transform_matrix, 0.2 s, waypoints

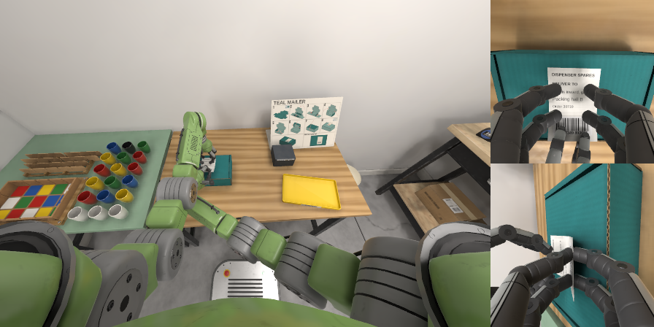R 560 203 102, 79 -18 -58, -60 -2 -80, 0, tips 19 -4 144, 18 6 145, -18 4 145, -18 -6 145. L 626 207 118, 0 0 -100, 3 -100 0, 25, tips 18 21 147, 18 -21 146, -18 -20 146, -18 21 146. Base. Head 0 54. Camera 107 2 811, 58 0 -81, 0 -100 0
right matrix: -0.133 -0.596 0.792 0.560 -0.984 -0.018 -0.179 0.203 0.121 -0.802 -0.584 0.102; gripper: 0.000; thumb: 0.019 -0.004 0.144; index: 0.018 0.006 0.145; middle: -0.018 0.004 0.145; ring: -0.018 -0.006 0.145
left matrix: 1.000 0.029 0.001 0.626 0.029 -1.000 -0.001 0.207 0.001 0.001 -1.000 0.118; gripper: 0.025; thumb: 0.018 0.021 0.147; index: 0.018 -0.021 0.146; middle: -0.018 -0.020 0.146; ring: -0.018 0.021 0.146
base: 0.000 0.000 0.000
head: 0.002 0.949

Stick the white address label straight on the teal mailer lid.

right matrix: -0.133 -0.597 0.791 0.559 -0.984 -0.019 -0.179 0.203 0.122 -0.802 -0.585 0.102; thumb: 0.018 0.023 0.126; index: 0.018 -0.034 0.114; middle: -0.018 -0.034 0.115; ring: -0.018 0.033 0.116
left matrix: 1.000 0.029 0.001 0.626 0.029 -1.000 -0.001 0.206 0.001 0.001 -1.000 0.108; gripper: 0.026; middle: -0.018 -0.021 0.146
